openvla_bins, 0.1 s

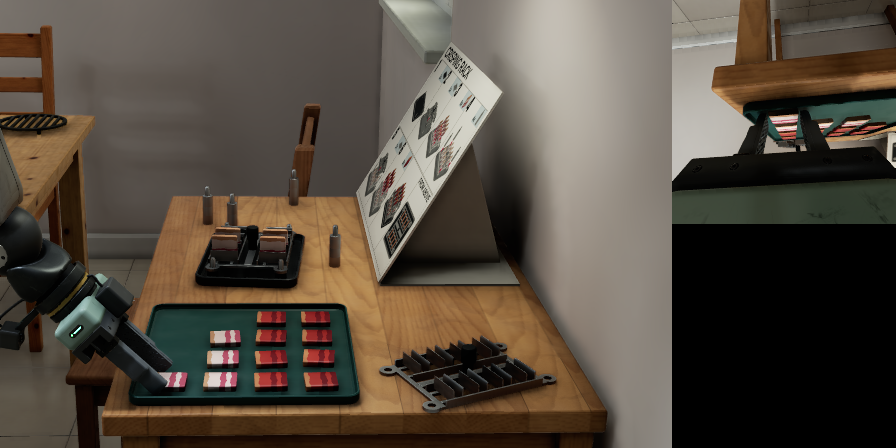R -204 168 1205, 69 68 25, -4 -32 95, 41. Base. Camera 564, 2 -95 -31

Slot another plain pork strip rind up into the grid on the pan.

128 128 128 128 128 128 87 128 128 128
